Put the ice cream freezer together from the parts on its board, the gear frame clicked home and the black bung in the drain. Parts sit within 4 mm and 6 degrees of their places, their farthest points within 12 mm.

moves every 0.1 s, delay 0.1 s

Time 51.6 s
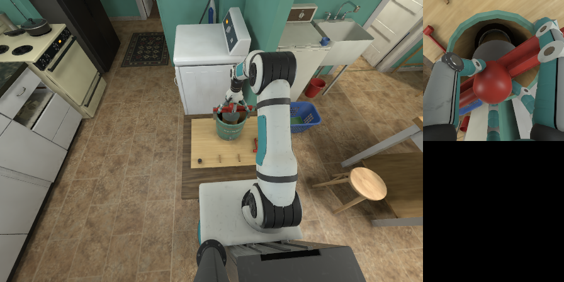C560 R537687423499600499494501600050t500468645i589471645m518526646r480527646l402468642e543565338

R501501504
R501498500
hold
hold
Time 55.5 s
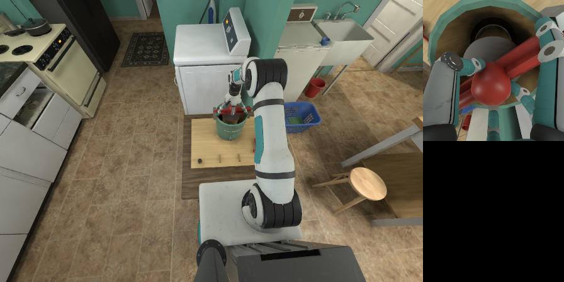C560 R537696425502600501496499600051t500466646i590470645m517526645r480528647l403469642e542572343

Rt500500499m500500499r499500499l501500501
R502498498t500498499m501501499r498501499
R501492498t500493500i508498496m505506500r494506499l495498497
R501484499t500489501i515495491m509509501r493508500l492497494
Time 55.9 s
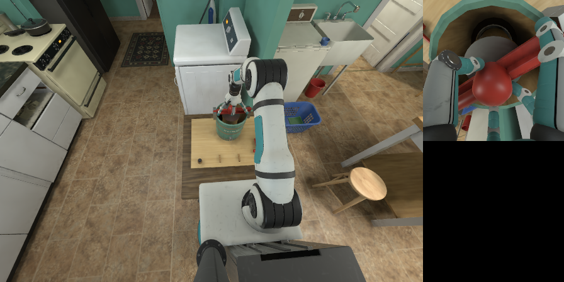C560 R537696425502600500495500600055t500464645i590470645m518529645r479530646l402468642e542572343

R501475499500500501500t500492501i516495490r495506500l491497493
R501470499500500502500i514496490m504504501r498503501l494498495
R501473499t500500501i509497493l491497492
R501481499t500500501i506498495
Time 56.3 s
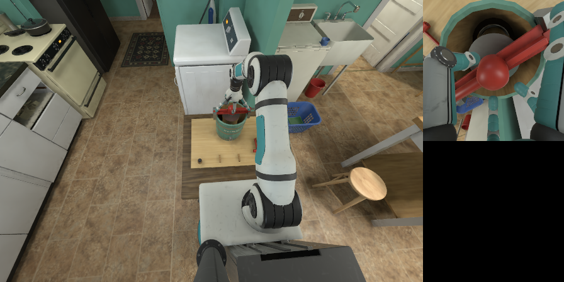C560 R537686425501600500495500600075t500455646i606465635m526537646r473536646l396466637e543567340

R501490499i503499497l492498493
Rl493498494
Ri501500499l496499496
Rl497499497
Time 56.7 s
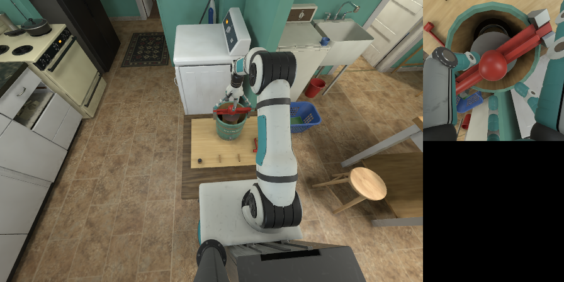C560 R537681425500600500495500600075t500455647i612464630m526537646r473537647l390464632e543565338

hold
B497495500
B492485500
B486473500
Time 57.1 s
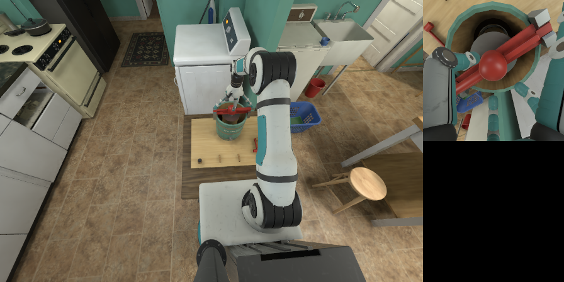C560 R537681425500600500495500600075t500455647i613464629m526537646r473537647l387463629e544565338

B481464499
B477457499
B474453499
B474451500
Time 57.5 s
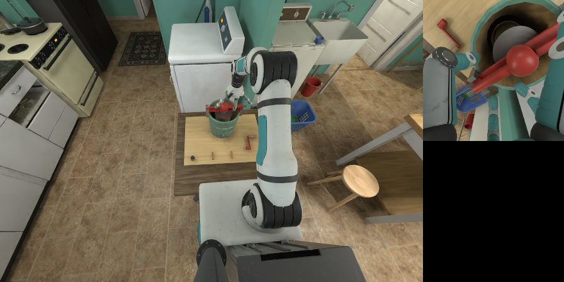C560 R538681425500600500495500600075t500455647i613464629m526537646r473537647l387463629e544564338

B474451500
B476454499
B478459499
B482467500
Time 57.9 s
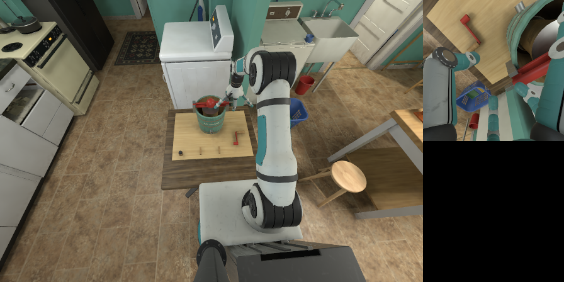C559 R537681425500600500495500600075t500455647i613464629m526537646r473537647l387463629e542565338

B487476500
B493487499
hold
hold
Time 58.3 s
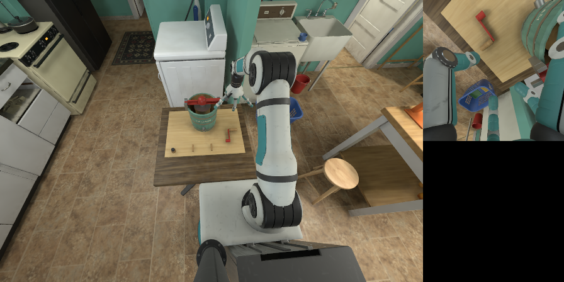C559 R536681425500600500495500600075t500455647i613464629m526537646r473537647l387463629e541565339

hold
hold
hold
hold
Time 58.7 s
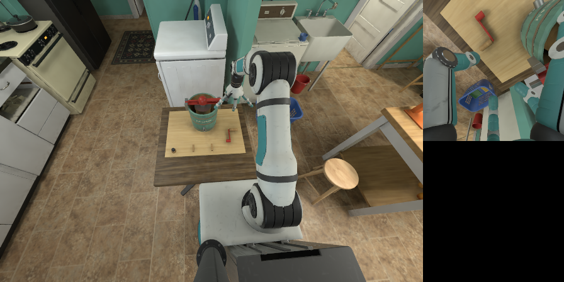C560 R537681425500600500495500600075t500455647i613464629m526537646r473537647l387463629e543565338

hold
hold
R501506496500497500500t500502500r501499500
R502513493500493500500t500505500m498496501r503496500
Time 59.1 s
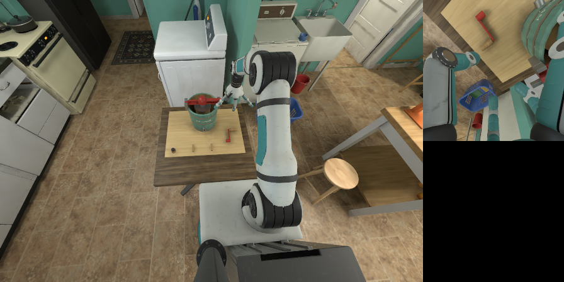C560 R537681425500600500495500600075t500455647i613464629m526537646r473537647l387463629e543565338

R502520490500489500500t500505500
R502525488500486499500t500504500m497496500r503496500
R502526487500484499500t500504499m498497499r502497499l501500501
R502524488500482499500t500510497i495501504m495493498r505493498l505501504
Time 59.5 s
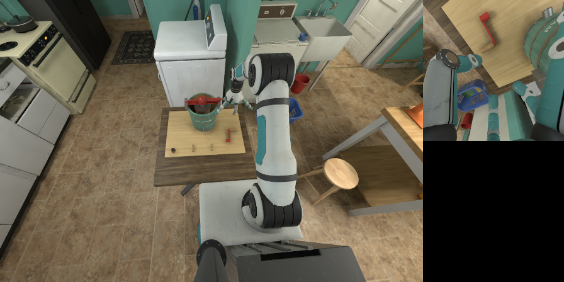C560 R537690421501600500480500598066t500460647i613464629m525533647r476533647l387463629e543566339

R502522489499482499500t500499500i500499500m499499500r501500500l501500500
R502521490499482499500t500497501i501500499l499500499
R502521490500482500500r498503501
R501520490500482500500i501500499
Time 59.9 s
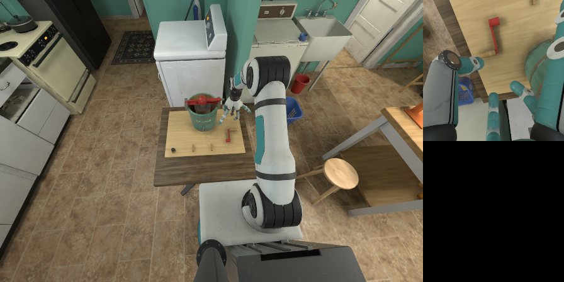C560 R538700417503600499454502589060t500462646i612463630m522530646r478531646l389464630e542570341

R502519490500482499500
R502519490500482499500
R502518491500482499500
R501518492500483499500
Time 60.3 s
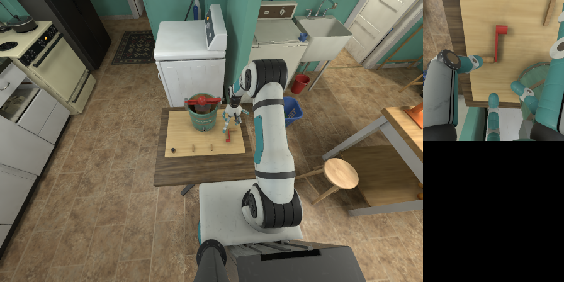C560 R539710413503600500432503573062t500461647i613463629m523531646r477532647l387463629e542573343

R501519491499483499500
R502519490499482499500
R502519490500482500500
R502519490500482500500
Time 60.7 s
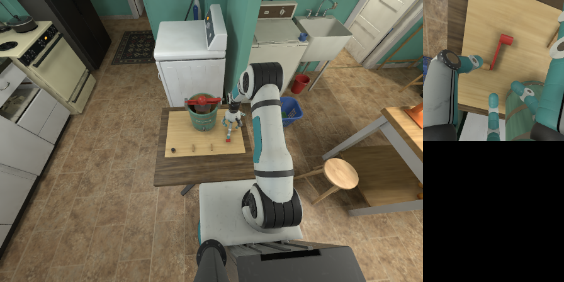C560 R539718410505600500415505552062t500461647i613463629m523531646r477532647l387463629e541576345

R502519491500482499500
R502521490500483499500
R502523489500483499500
R502524489500482499500
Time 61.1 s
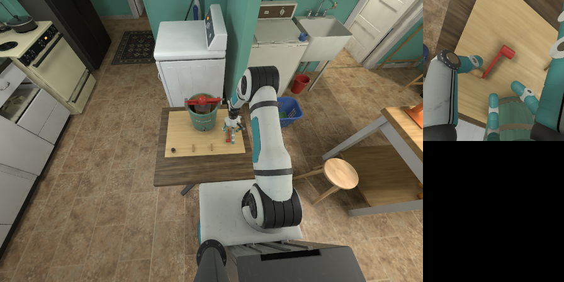C560 R539727406506600501404506527062t500461647i613463629m523531646r477532647l387463629e541581347

R502525488500483499500
R502525488500485500500
R502521490500488500500
R502516492500492500500
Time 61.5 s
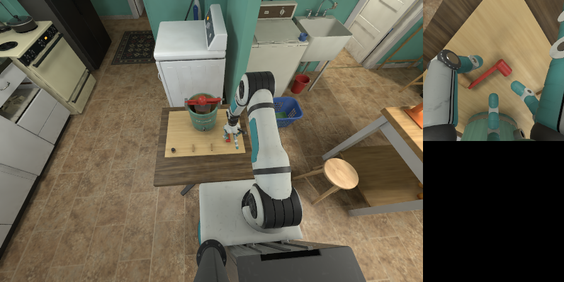C560 R540739401507600502400507502062t500461647i613463629m523531646r477532647l387463629e540587350

R501508495500496500500
hold
hold
R501499499500500500500
hold
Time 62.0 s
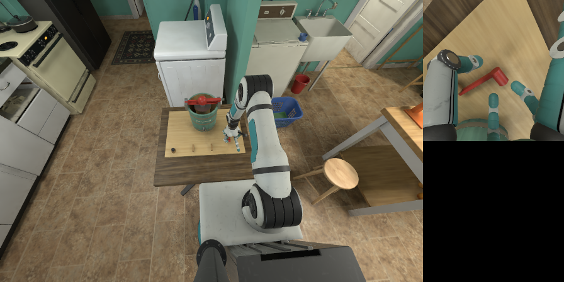C560 R540743399507600502400507494062t500461647i613463629m523531646r477532647l387463629e540590351

R501503500
R501509500
R501514499
R501517499
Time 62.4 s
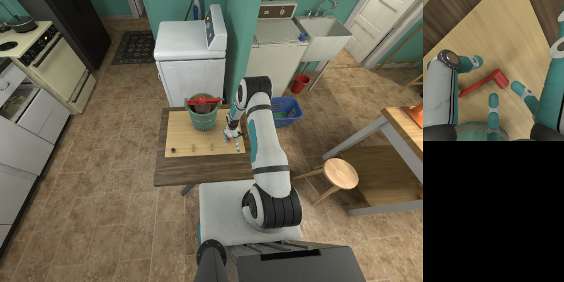C560 R540746399507600502400507494062t500461647i613463629m523531646r477532647l387463629e540592351

R501516500t500503500m498497500r502497500
R501515499t500507500m496495500r504494500
R501510499t500510500m494492500r506492500
Rt500511500m493491500r506491500
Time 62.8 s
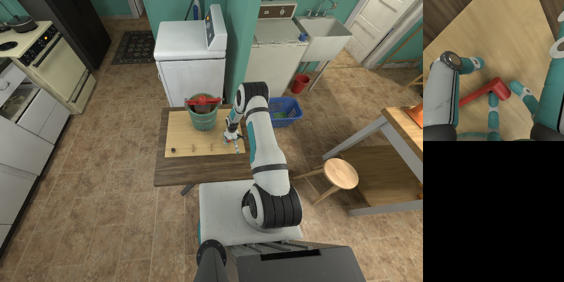C560 R540753399507600502400507494053t500466647i613463629m520528646r479529647l387463629e540599353

Rt500511500m493491500r507491500
Rt500511500m501501500r500501500
Rt500500499i499500501m499500499r502499499l501500501
Rt500500497i495502504m497498497r504497497l505501504
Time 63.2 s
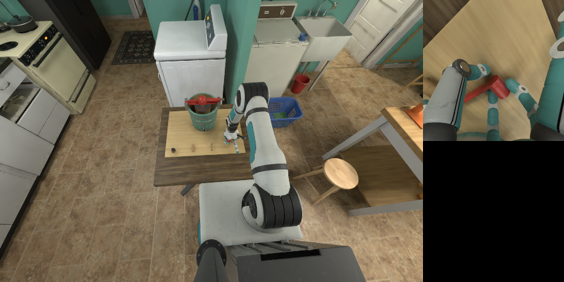C559 R540753400506600502400506494036t500479647i613463629m518522646r482523647l387463629e540599353

R501499499t500502496i494502505m495495497r505494497l506502505
R501498499501499499500i494502505l506502505
R501495499t500503499i494502505m494496498r505495498l506502505
R501492500502500500500i494502505l506502505
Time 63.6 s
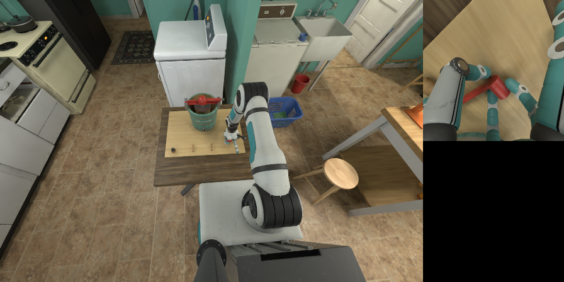C560 R540753399507600503401507493032t500480643i607465634m518519645r483520645l392465633e540599353

R501490502503500501500i494502504l506502505
R501489503i494502504l506502504
R501488504501500501500i494502504l506502504
R500487507502500502500i493502504l506502504
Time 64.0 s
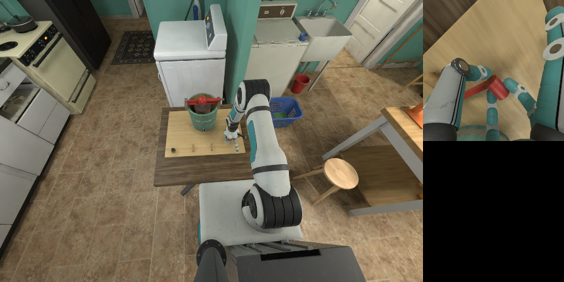C560 R540749401506600506400507493029t500481643i600468639m516517644r483519646l400467639e540595352

R500486508501500503500i493502504l507502504
R501486509500500503500i494502503l506502504
R500486513500500503500i495502503
R500486515l503501501
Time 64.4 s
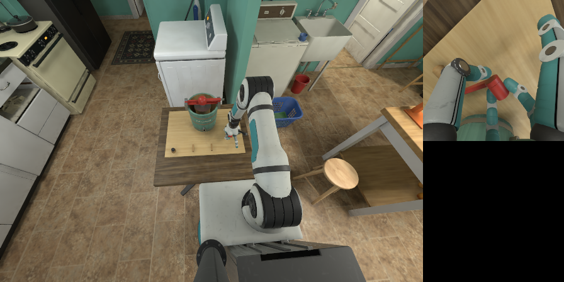C560 R540744405502600507400503493029t500481643i592470644m516517644r483518646l406469643e542592351

R500486516500500502500t500502500m495499499r506498498l501500500
R500486517r503498499
R500488518t500500501i499500500m499500501r501499500l502501501
R499489519t500501500m499498500r501498500
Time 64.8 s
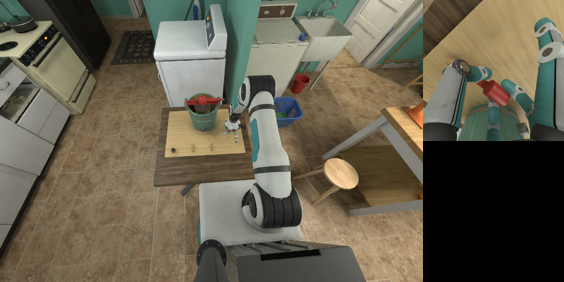C560 R540738412500600507400501493023t500483643i589471645m512516643r488517644l408470644e543591351

R499491518t500502500m499498500r501498500
R500493516t500494503i524492484m502503502r498503502l478493484
R500496511
hold
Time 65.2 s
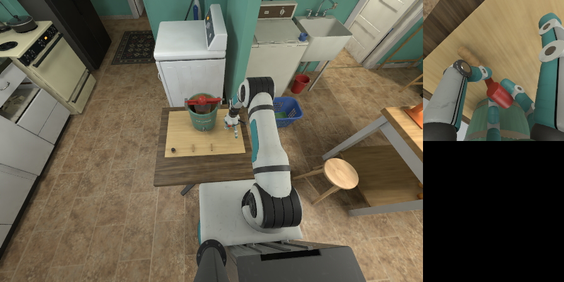C560 R539735420500600507400501493025t500480645i601467639m513517645r488517645l400467639e543593351

R501498500r499502501
Rl497499498
R501499499
R500499501t500503500m499499500r501498500
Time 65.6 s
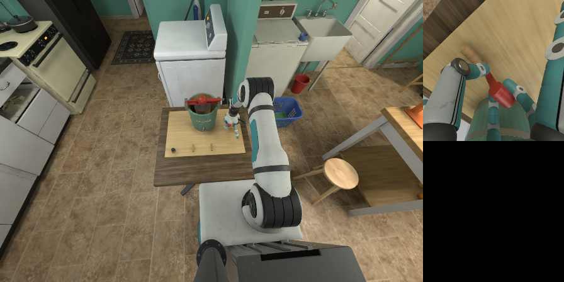C560 R539734421500600507400501493031t500476647i612463630m514519646r486519646l387463629e543593352

R499498505500499501500t500501499m499500500r500499500
R497496509t500509496i499500501m496494497r504494497l503501503
R497496513499498500500t500502500i500500499m499499500r501499500l500500501
R496497515498497500500t500500501r501499500
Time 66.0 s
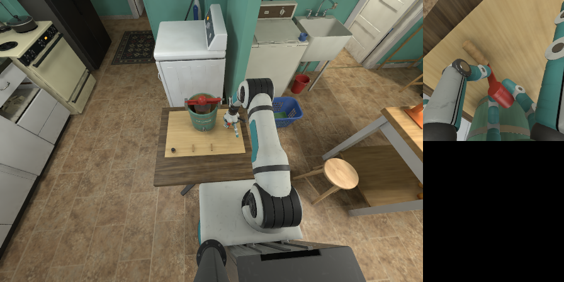C560 R538734424499600507400500492023t500482644i612463630m512517645r488516645l388464630e543594352

R498498514t500507496i499501501m495494496r505493496l501500501
R499499509t500499501i503499497m500500501r500500501l500500499
R500499504500499501500t500502499i503499497m499498499r501499499l499500499
Rt500508496i501500499m496494497r504494497l501501501
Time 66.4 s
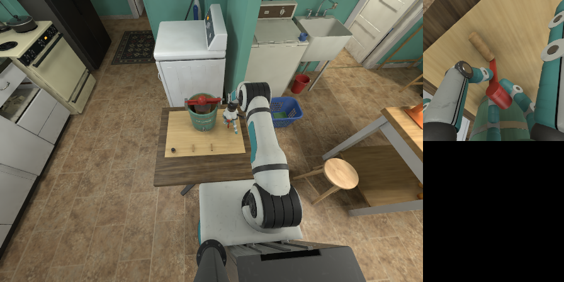C560 R537733429499600505401500490018t500484644i609465633m510515645r490514645l389464631e542599353

R501499499500500500500t500516490i497501503m492488492r509488492l504501503
R501499499t500494503i501499499m503504503r497504503l500500499
Rt500493504i505498495m503505503r497505503l495498495
Rt500503499i503499497m498498499r502497498l495498495
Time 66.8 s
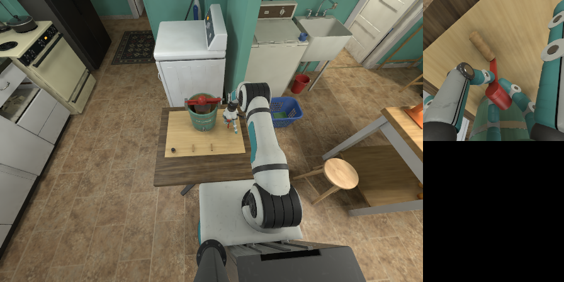C560 R537733429499600504401499489013t500486643i608465634m509512644r491512644l395466636e542600353

Rt500517490i499501501m491488491r509487491l498499498
Rt500520486i494502505m489484488r512484488l503501502
Rt500515490m491488491r509488491l504501503
Ri494502505l503501502
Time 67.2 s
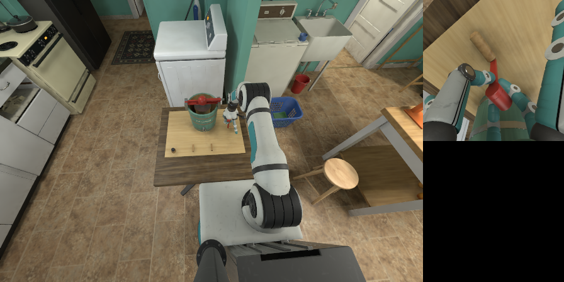C560 R537733429499600504401499489006t500491641i607465634m507510642r494509642l397466638e542600353

Ri494502505m492489492l501501501
Ri494502504r508488491
Rl499500499
hold
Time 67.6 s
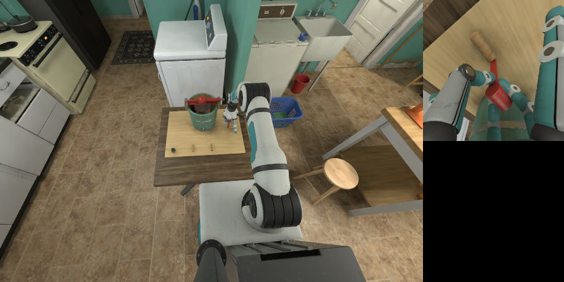C560 R537733429499600504401499489006t500491641i600468640m507510642r494509642l401468640e542600353

R501496499i496501503r508487491
R502490500i494502503
R504482505i496501502
R508473513499500500500t500515489i500500499
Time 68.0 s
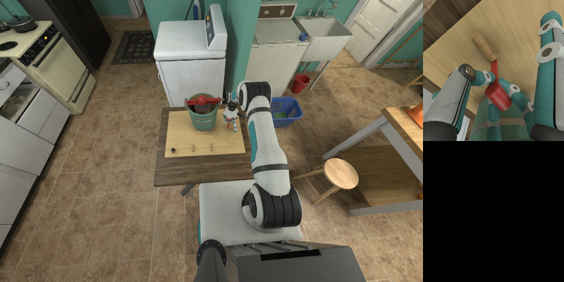C560 R537731430499600504401499489005t500491642i594469643m507510642r494509642l405469643e542599353

R511466520499501499500i498501501
R513463523498501499500
R514462524498501499500i495502502
R515461525498501499500
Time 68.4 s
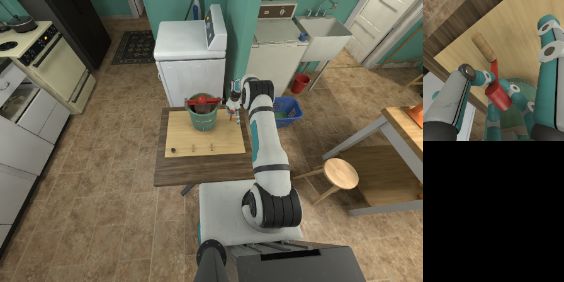C560 R542717439500600502400500490005t500491642i592470644m507509642r494509642l405469643e544597352

R512463524498501499500
R504467520498501499500
R494475514
R482485507
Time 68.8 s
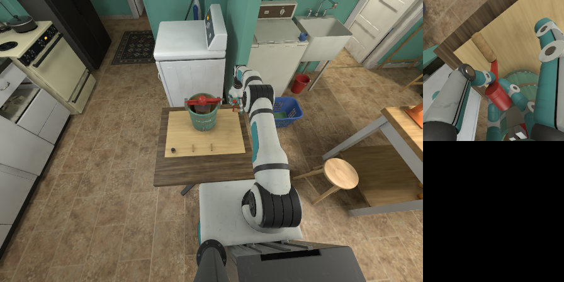C560 R545702449501600499400501492005t500491642i589471645m507509642r494509642l405469643e546602353

R477494500
R479497498
R485498498
R493499498
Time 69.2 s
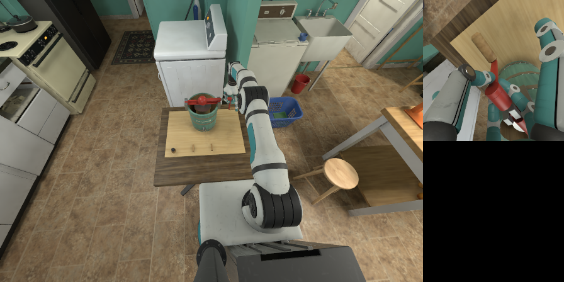C560 R536699450502600499400502492005t500491642i589471645m507509642r494509642l405469643e542604354

hold
Rt500516489m493489493
hold
R501498498500500499500
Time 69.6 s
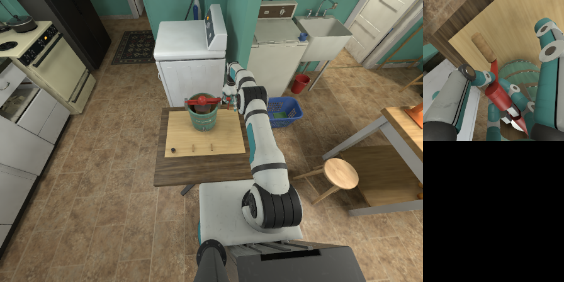C560 R535700450502600499400502492005t500491642i589471645m507510642r493509643l405469643e541604353

R500498498500500498500m493488492r508486490
R498498498500499496500
R498499498500499495500
R498499498500499496500
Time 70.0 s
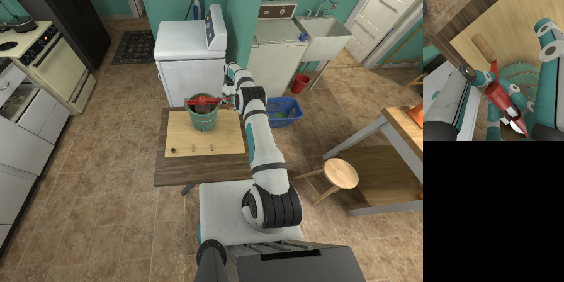C560 R534700449506600499401506491005t500491642i589471645m507509643r493509643l405469643e540604353

R496498498500500497500
R495498498500500497500
R493499497500500498500
R493499497500500498500
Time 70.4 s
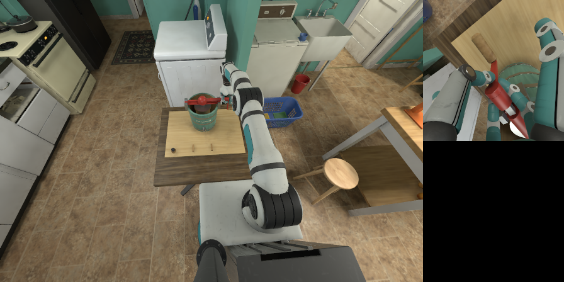C560 R532700449511599499401511491005t500490642i589471645m507509643r493509643l405469643e537606353

R493497498500500498500t500518487
R494497498
R495497498
Rt500519485m494490493r507488491
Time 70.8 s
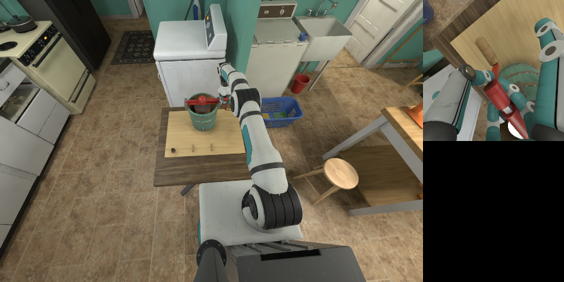C560 R530700449513599498401513491005t500489643i589471645m506508642r494508642l405469643e535607353

R498496499
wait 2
R500497499t500512492m497494496r504492495l497499498
R502497499t500502499m499499499r501499499l499500500
R503497499501500501500t500499500m500501500r500501500
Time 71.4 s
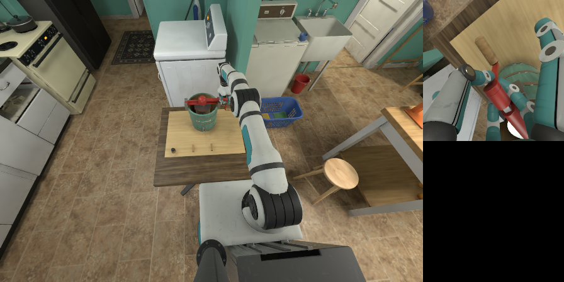C560 R530700449513599498401513491005t500489643i589471645m506508642r493508642l405469643e535607353

R504497499501500502500
R504497498500500503500t500499499m500500499r499500499
R505497498500501503500m501500499r499500499l501500500
R505496498500501503500t500495501i504499498m503503500r497503500l497499498
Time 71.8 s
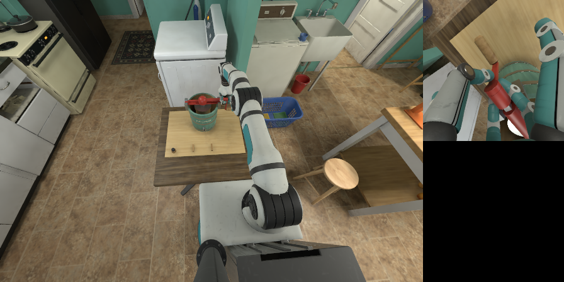C560 R530699449510599499401510491010t500488643i589471645m507511643r492510643l405469643e537605353

R505496499500500504500t500489503i513496493m507509502r493509502l490496493
R505496499500500504500t500485503i516495491m511514503r490514503l488496492
R504496498500501503500t500485502i513496492m513517502r488517502
R503496498500501503500t500486501i511496491m509512501l495498496
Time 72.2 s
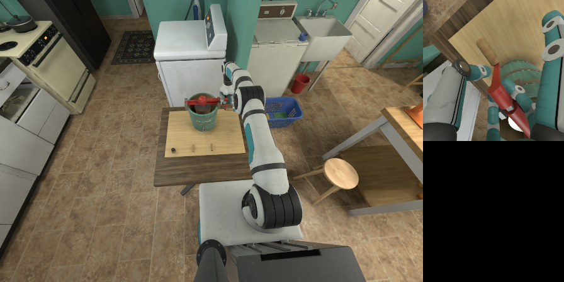C560 R532698449505600499401505491031t500477646i600468639m514519645r486519645l397467638e539603353

R503496498501500503500t500487501i508497493m506509501r494509501
R504496498501500503500t500488500m505508500r495508500l496499497
R504496498500501503500t500488500i503499497m506509500r494508500l496499496
R503495499500501503500t500489500m506509500r494509500l496499496
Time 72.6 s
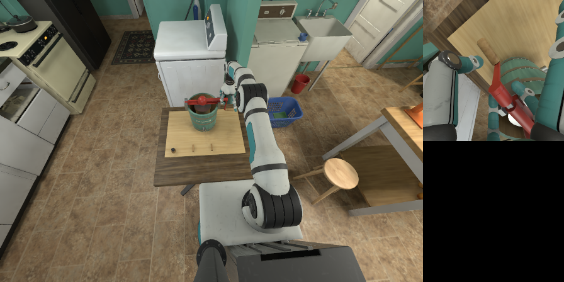C560 R533697449501600499400501492064t500460647i611464631m524533646r476533647l392465634e540600353

R501494499500500503500
R499492498500500503500
R497491497500500503500
R494492498
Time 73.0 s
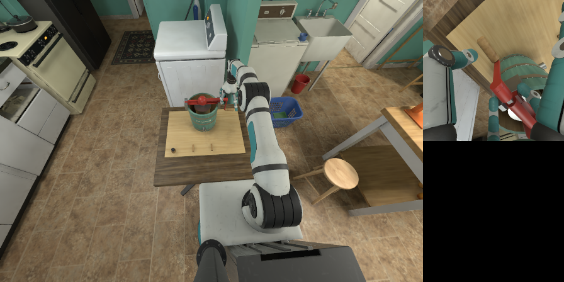C560 R533695449497600499400497493085t500450647i612464629m529541646r471541646l393465634e542599353

R492493498
R489494498
R487494498
R486496498
